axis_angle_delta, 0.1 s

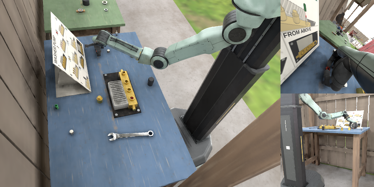R 551 -553 847, 0 -6 -100, -12 -99 5, 4, tips 22 39 128, 24 72 130, 8 52 90, -13 48 80. Base. Camera 812 483 1817, -33 -51 -80, -91 41 11

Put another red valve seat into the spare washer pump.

position: 0.0 0.0 -0.3; rotation: 0.34 0.94 0.04 0.2; gripper: 0.5; thumb: 0.1 0.0 -0.1; index: 0.0 -0.2 -0.2; middle: 0.0 0.0 -0.1; ring: 0.0 0.0 -0.1
base: 0.0 0.0 0.0
